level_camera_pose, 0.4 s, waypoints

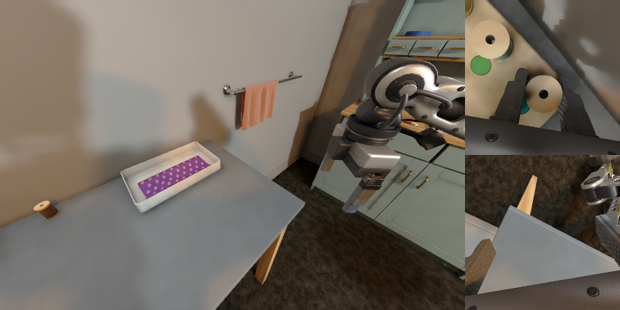R 233 259 238, 0 100 0, -9 0 -100, 108. L -663 369 145, -42 90 7, 17 0 98, 32. Base. Camera 421, 0 60 80, 100 0 0
R558565309500600500491500400108 L334592286458590507517500598032 B500500500

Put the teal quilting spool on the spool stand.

L334594286458590508518500598028
